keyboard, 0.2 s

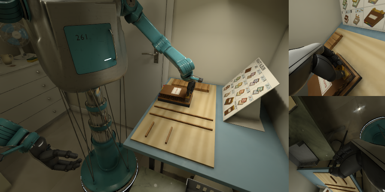R -230 424 294, 100 2 -4, -2 100 4, 24, tips 15 27 124, 21 67 125, 5 66 125. L 273 445 767, 0 100 1, -55 0 -84, 16, tips 16 -29 124, 23 -59 125, 7 -62 125. Base. Camera 540, 0 52 85, 100 1 0

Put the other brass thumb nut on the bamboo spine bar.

L> f2 x15
